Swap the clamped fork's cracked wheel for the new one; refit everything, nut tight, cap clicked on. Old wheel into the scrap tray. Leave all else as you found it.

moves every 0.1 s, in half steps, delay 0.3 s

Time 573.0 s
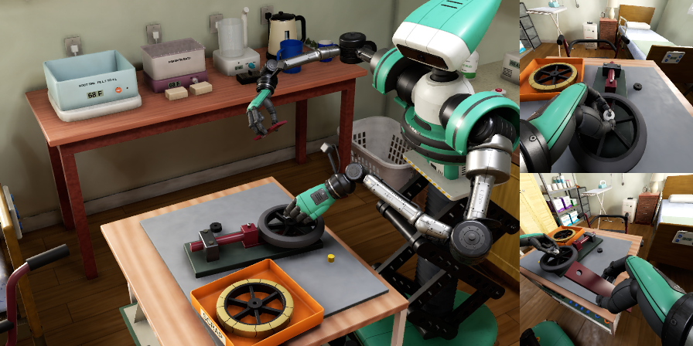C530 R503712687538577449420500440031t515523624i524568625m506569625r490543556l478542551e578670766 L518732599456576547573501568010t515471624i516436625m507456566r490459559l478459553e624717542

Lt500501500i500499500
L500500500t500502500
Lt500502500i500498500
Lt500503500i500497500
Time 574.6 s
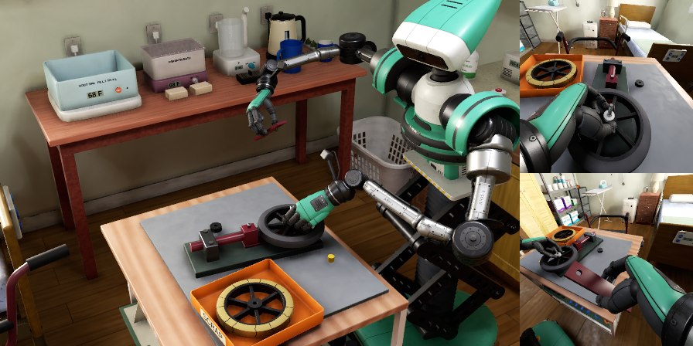C530 R503712686539577449421500439031t515523624i524568625m506569625r490543556l478542551e577670766 L518736598456576547573501568018t515476624i516429625m507456574r490461565l479461558e625717541

R502502410504468519500e440554453 L541442438502504501500
R500502409506468520500e440546446 L539454423505508503500
R503504408506468520500e440540439 L535472403508512505500
R503502408506466520500e441536433 L531482394510512507500
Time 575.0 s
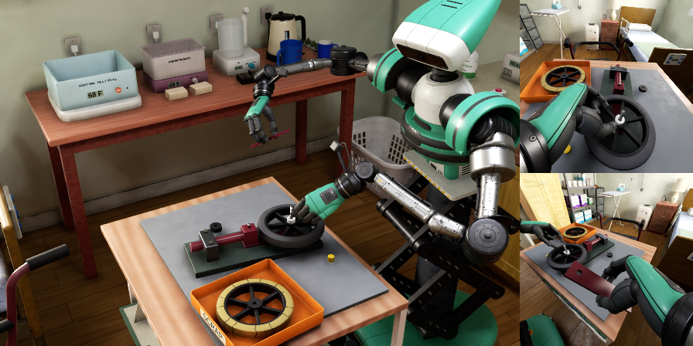C530 R503713672539582459433494426031t515523624i524568625m506569625r490543556l478542551e569680761 L525725591456576547573501568020t515478624i516428625m507456574r490460566l478461560e629712536

R503504408506466520500e443530429 L530490393512512508500
R502504410506468520500e446522426 L526490402510512507500
R502504410507468519500e449516421 L520492422508510505500
R503504411507468519500e453510419 L513494447507506504500
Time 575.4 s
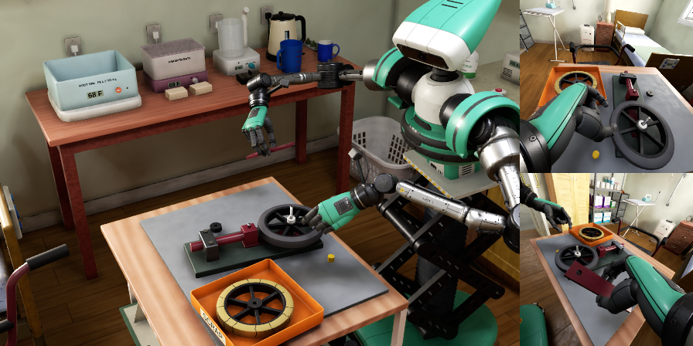C530 R503714654535589471454490412031t515523624i524568625m506569625r490543556l478542551e557689748 L532720571456572554578500562023t515480624i516426625m507456574r490460566l478461560e647695525

R503504411504468519500e458504418 L506498473
R503504411504468519500t501524494
R502502410506468520500
R504504410506466520500
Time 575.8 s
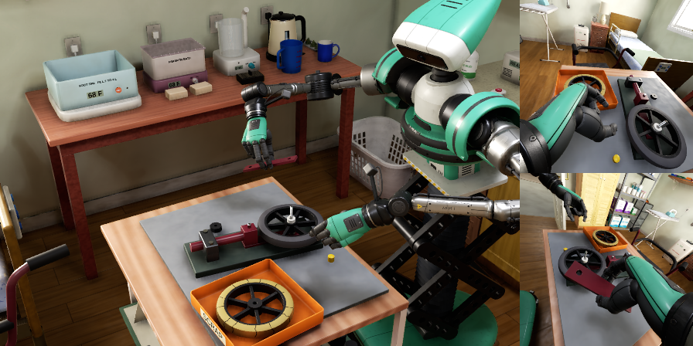C530 R504716636528595483478489403031t515523624i524568625m506569625r490543556l478542551e546693732 L535718557457567561582500558023t515480624i516426625m507456574r490460566l478461560e658677523

R504504410506466520500
R504504410506468520500
R503502411503468521500
R506504415504468519500t503524493i499487496m499490497
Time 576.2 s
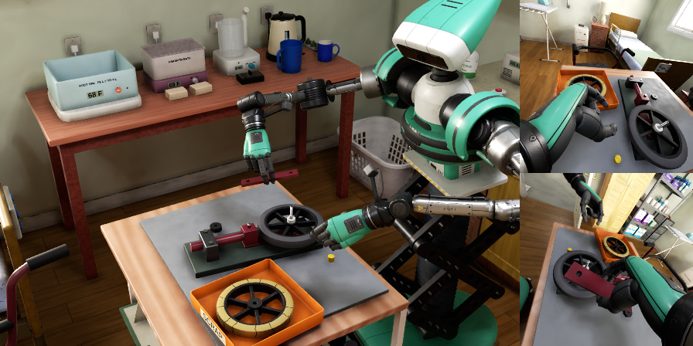C530 R504717618518598493503492400031t514523625i524568625m506569625r490543556l478542551e539692714 L535718557457567561582500558023t515480624i516426625m507456574r490460566l478461560e659677523

R505512427505472518500
R504518443503478514500
R502524468502488508500
R500524486
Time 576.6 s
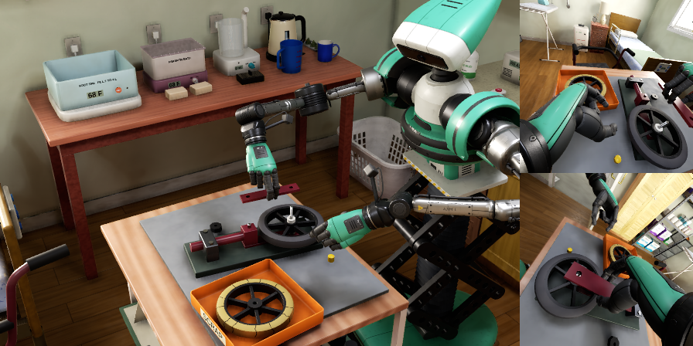C530 R504718600505600499527498404031t514523625i524568625m506569625r490543556l478542551e537688693 L535718557457567561582500558023t515480624i516426625m507456574r490460566l478461560e659677523

R498516499
L502498501
hold
Rt504524493
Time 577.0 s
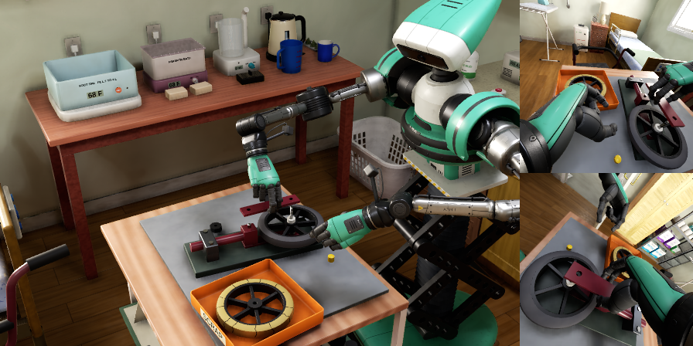C530 R504723594500600501534501406030t514523625i525568625m505569625r490543556l478542551e538687683 L535718557457567561582500558023t515480624i516426625m507456574r490460566l478461560e659677523

hold
hold
R501504498500502500500
R502512497500506500500
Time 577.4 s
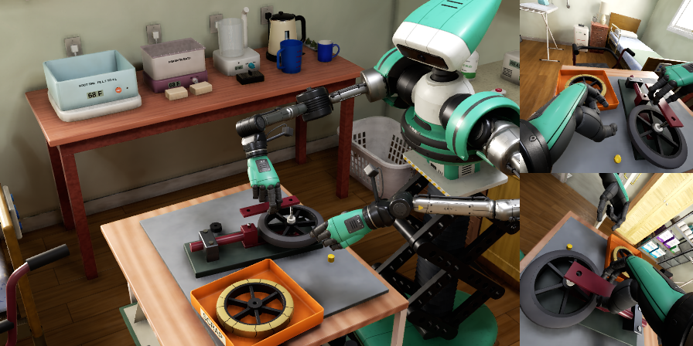C530 R504723594500600500534500406030t515523625i525568625m505569625r490543556l478542551e538688683 L535718557457567561582500558023t515480624i516426625m507456574r490460566l478461560e659676523

R502518497e501504510
R503518499
R502510501
hold
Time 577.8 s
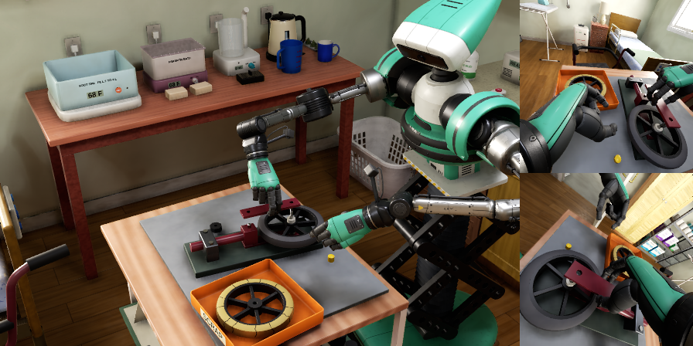C530 R504725593500600500532500405030t515523625i525568625m505569625r490543556l478542551e538688684 L535718557457567561582500558023t515480624i516426625m507456574r490460566l478461560e659676523

R500498500
hold
hold
R500510500500498500500
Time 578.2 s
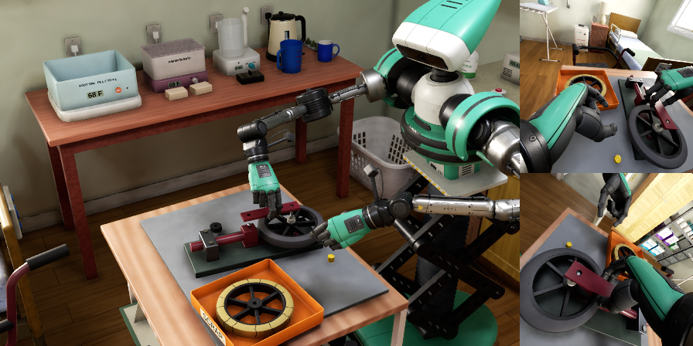C530 R504727593500600500532500405030t515523625i525568625m505569625r490543556l478542551e538689684 L535718557457567561582500558023t515480624i516426625m507456574r490460566l478461560e659676523

R502522501
R502528501500498500500
R500524500499498502500
R500520500
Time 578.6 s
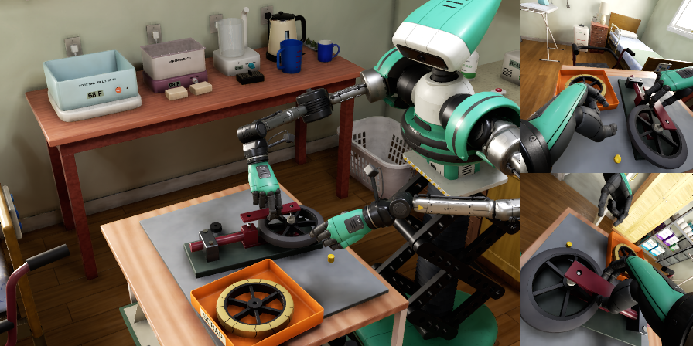C530 R504729593500600500532500405030t515523625i525568625m505569625r490543556l478542551e538689684 L535718557457567561582500558023t515480624i516426625m507456574r490460566l478461560e659676523

R500518500
R499512502
R500508500t502518495i498490497m500493497
Rt501506499i499497499m500497499
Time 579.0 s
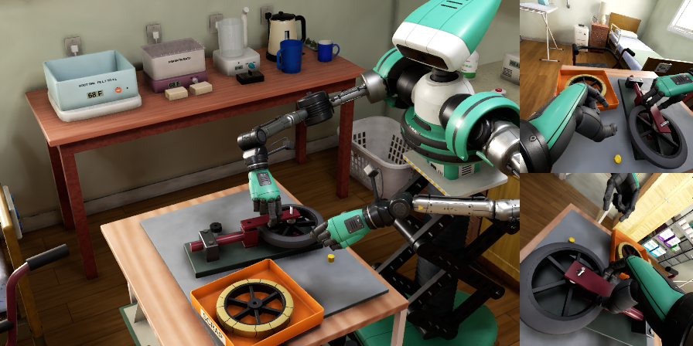C530 R504734593500600500533500406030t515523625i525568625m505569625r490543556l478542551e539691684 L535718557457567561582500558023t515480624i516426625m507456574r490460566l478461560e659676523

R502500501t500499500i500501500m500501500
Rt500499500
Rt500499500i501502500m500502500
Rt500498500i500502500m500502500
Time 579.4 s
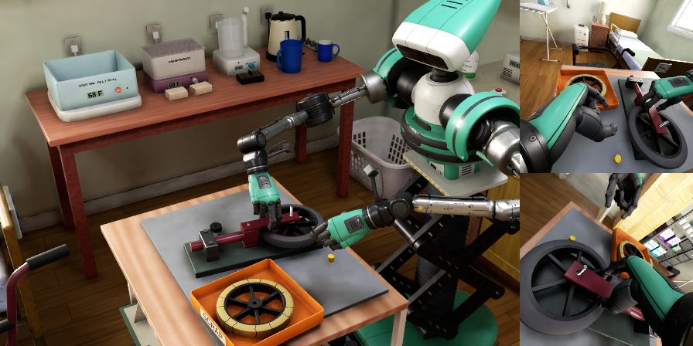C530 R504736593500600500533500406032t515522625i524569625m506569625r490543556l478542551e540692684 L535718557457567561582500558023t515480624i516426625m507456574r490460566l478461560e659676523

Rt500495500i500506500m500506500r500499501l500499501
Rr500499502l500500503
Rt500498500i499504500r500499505l500499504
Rm501501500r500499504l501498506
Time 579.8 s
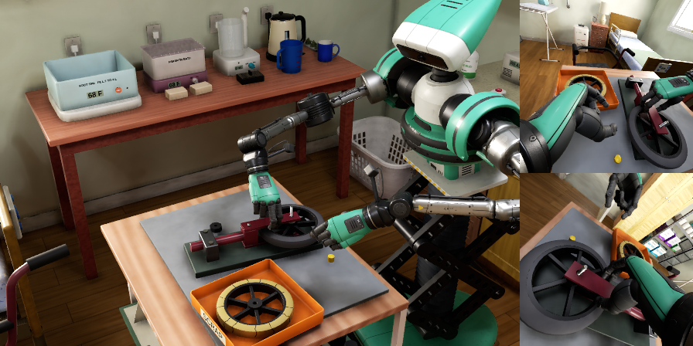C530 R504736593500600500533500406037t515520625i525571625m506572625r490543556l478542551e540692684 L535718557457567561582500558023t515480624i516426625m507456574r490460566l478461560e659676523

Rr500499507
Rl501499502
Rr500499504l500500502
Rr500500502
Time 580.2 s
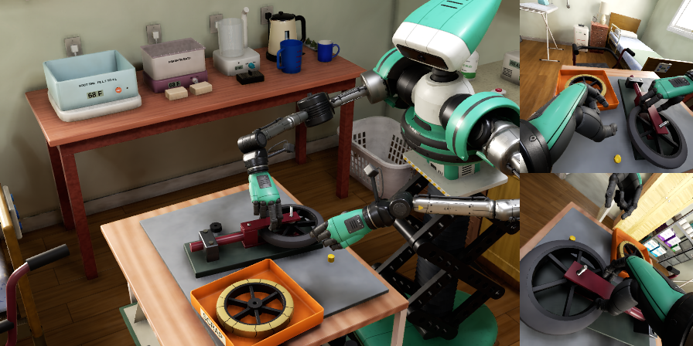C530 R504736593500600500533500406044t515517625i524576625m506576625r490541561l478540556e539692684 L535718557457567561582500558023t515480624i516426625m507456574r490460566l478461560e659676523

hold
R500496500r500500501
R500478500l501499501
R500456500
R495444504
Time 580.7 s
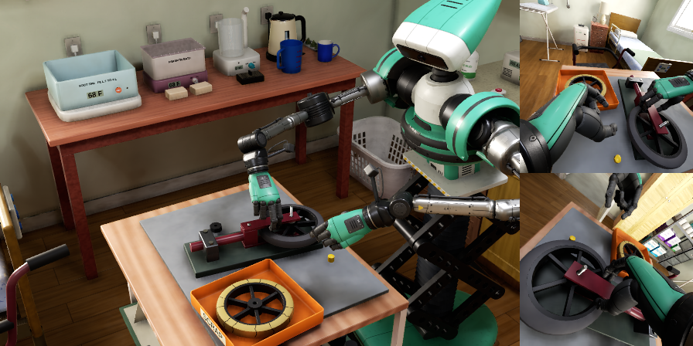C530 R504736593500600500533500406044t515517625i524576625m507576625r490540566l478540559e539692684 L535718557457567561582500558023t515480624i516426625m507456574r490460566l478461560e659676523

R489446505500502500500t500499500i500502500m500501500
R483460508501514498500
R480478508501528498500i500501500
R475490512500538500500m500501500
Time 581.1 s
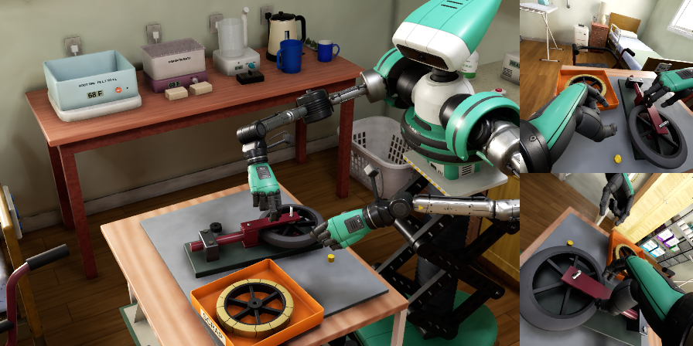C530 R503727594499600500533500406044t515517625i524576625m507576625r490540566l479539560e539690684 L535718557457567561582500558023t515480624i516426625m507456574r490460566l478461560e659676523

R472496513500540500500
R468500515500540500500e495496530
R467504514500540500500
R466504516500540500500
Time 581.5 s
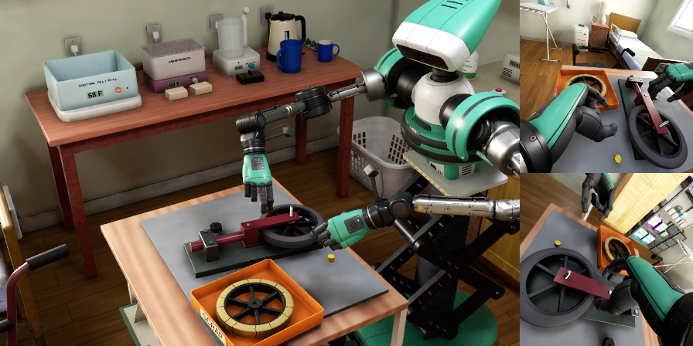C530 R499723596500600500513500401046t515516625i524578625m507578625r490540566l479539560e538688687 L535718557457567561582500558023t515480624i516426625m507456574r490460566l478461560e659676523

R466506516500540500500
R466504516500540500500
R467504514500540500500
R467504514500540500500
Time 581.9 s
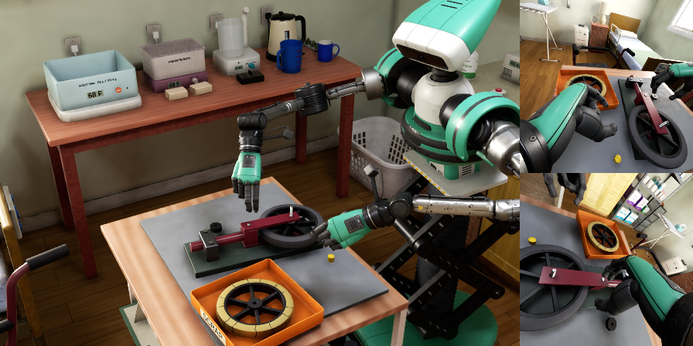C530 R492724599500600500485500401047t515516625i524578625m507578625r490540566l479539560e537687693 L535718557457567561582500558023t515480624i516426625m507456574r490460566l478461560e659676523

R466504516500540500500
R466504516500540500500
R466504516500540500500
R467504514502540501500
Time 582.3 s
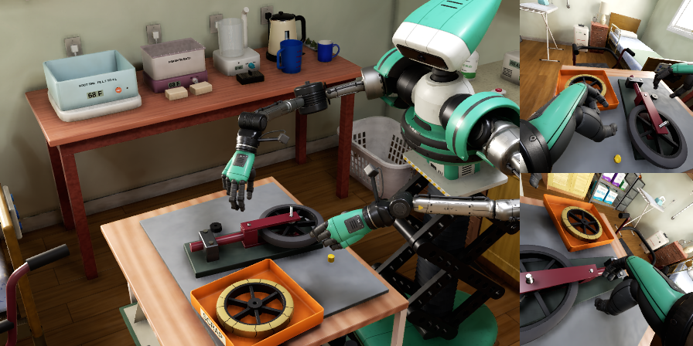C530 R485725602500600500458500409047t515516625i524578625m507578625r490540566l479539560e537687695 L535718557457567561582500558023t515480624i516426625m507456574r490460566l478461560e659676523

R467504514502540501500
R468506515500540500500
R468508515500540500500e499492494
R470508514500540500500
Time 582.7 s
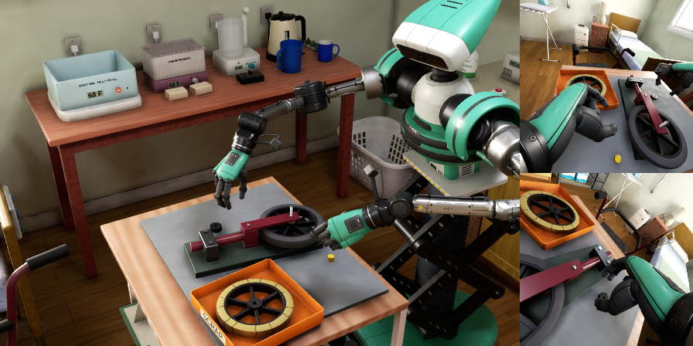C530 R478726605500600500434500425047t515516625i524578625m507578625r490540566l479539560e536687696 L535718557457567561582500558023t515480624i516426625m507456574r490460566l478461560e659676523

R472510513500540500500
R475512512500540500500
R477516509502538501500
R479520510502532501500
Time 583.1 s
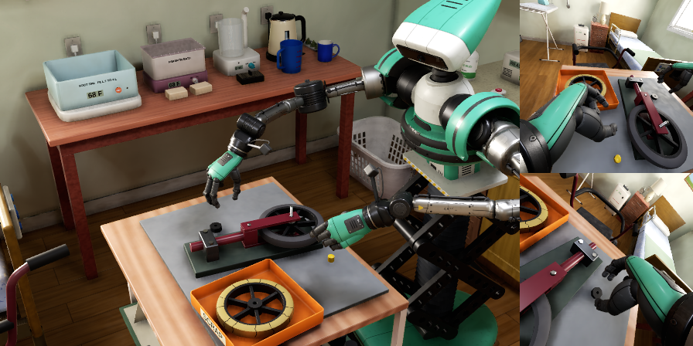C530 R471727608500600500415500447047t515516625i524578625m507578625r490540566l479539560e536686694 L535718557457567561582500558023t515480624i516426625m507456574r490460566l478461560e659676523

R480528508500524500500
R482548510500514500500
R484562506
R489560505
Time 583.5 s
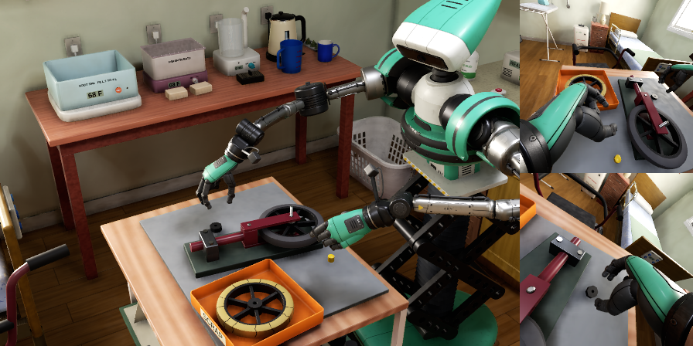C530 R466731610500600500405500469047t515516625i524578625m507578625r490540566l479539560e537686690 L535718557457567561582500558023t515480624i516426625m507456574r490460566l478461560e659676523

R496546502
R502526501
hold
hold
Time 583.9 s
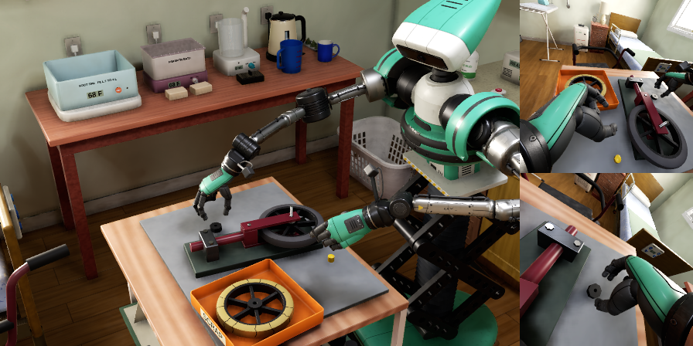C530 R463742611500600500404500473047t515516625i524578625m507578625r490540566l479539560e538690687 L535718557457567561582500558023t515480624i516426625m507456574r490460566l478461560e659676523

hold
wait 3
R500508500
R500520500
R500528500
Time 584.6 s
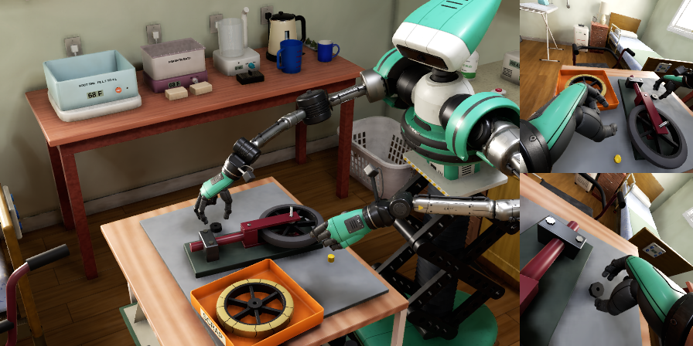C530 R464745611500600500404500473047t515516625i524578625m507578625r490540566l479539560e539691687 L535718557457567561582500558023t515480624i516426625m507456574r490460566l478461560e659676523

R500528500t500502500i500498500m500497500
R500526500t500506499m500497499r500500499l500500499
R500522500t500502500m500498500r500500499l500501500
R500512500i500499500r500501500
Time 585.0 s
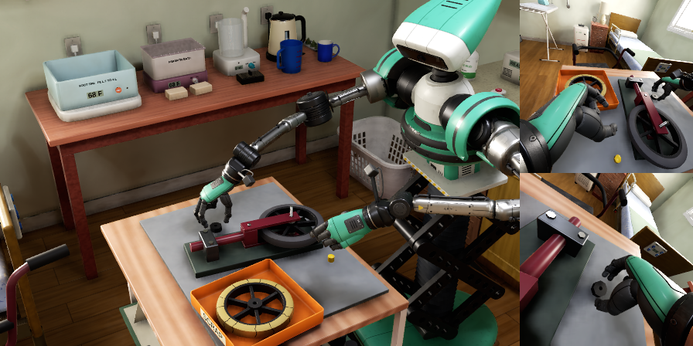C530 R463749611500600500404500473047t515516625i524578625m507578625r490540566l479539560e539693686 L535718557457567561582500558023t515480624i516426625m507456574r490460566l478461560e659676523

R501504498r500500501
Rt500499500
Rt500503500i500498500m500497500l500499500
Rt500505500i500495500m500495500
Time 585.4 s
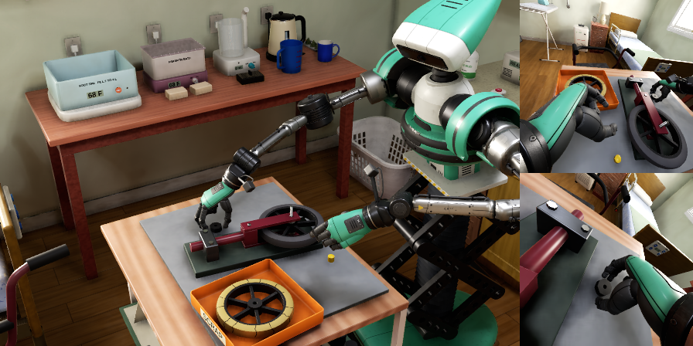C530 R463752611500600500404500473042t515519625i524576625m507576625r490540566l479539560e540694685 L535718557457567561582500558023t515480624i516426625m507456574r490460566l478461560e659676523

Rt500505500m500495500
Rt500505500i500495500m500495500
Rt500505500i500495500m500495500r500500499
Rt500505500i500495500m500494500
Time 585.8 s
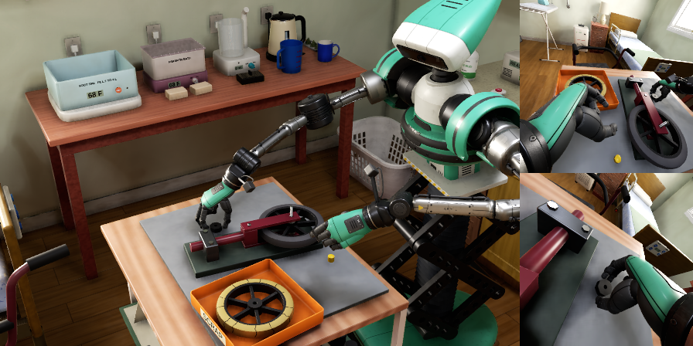C530 R463752611500600500404500473036t515522625i524572625m507572625r490540567l478539560e540694685 L535718557457567561582500558023t515480624i516426625m507456574r490460566l478461560e659676523

Rt500504499i500499500m500498499
Rt501512497i499496499m500496498r500500498l501501498
Rt502520494i499493498m499493496r500500497
Rt502521493i499491497m499490496l501501497
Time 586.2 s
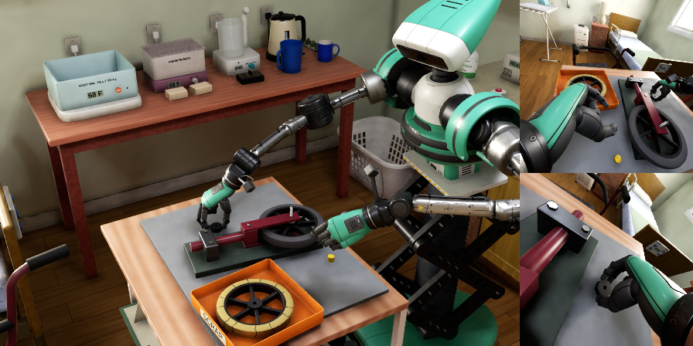C530 R463752611500600500404500473030t515523625i524568626m507568626r490540566l478539560e540694685 L535718557457567561582500558023t515480624i516426625m507456574r490460566l478461560e659676523

R500496500t501521494i499489497m499489496r500500497
R500478500t501520494r500500497l501500498e495484504
R500456500r500500497l500500498
R502426501r500500497l500500498
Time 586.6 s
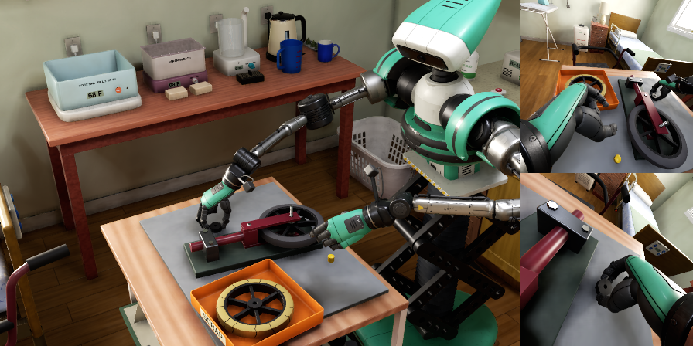C530 R463752611500600500404500473028t516526624i524569625m506569625r490540563l479540557e540694685 L535718557457567561582500558023t515480624i516426625m507456574r490460566l478461560e659676523

R504410501
R506400499r500501497l500501498
R515408495501498498500
R527430496500488500500
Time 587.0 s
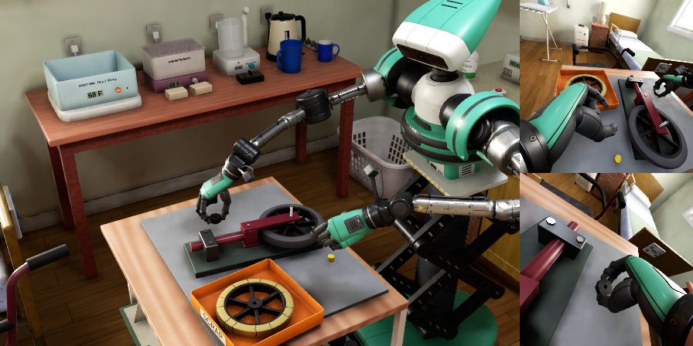C530 R464742611500600500404500473027t515526624i524569625m506569625r490540560l479540555e539691686 L535718557457567561582500558023t515480624i516426625m507456574r490460566l478461560e659676523

R536454493500476500500r500501498l500501498
R549476491500468500500e495496537
R556484487500464500500
R564490487500462500500r499502499
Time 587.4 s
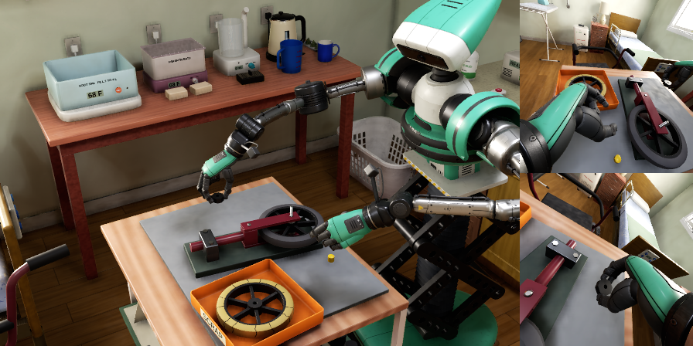C530 R467725610499600500405499468027t515526624i524569625m506569625r490541558l478541553e537685690 L535718557457567561582500558023t515480624i516426625m507456574r490460566l478461560e659676523

R566494486501462498500
R566494486501462498500
R568494485500462500500
R566494486498462499500
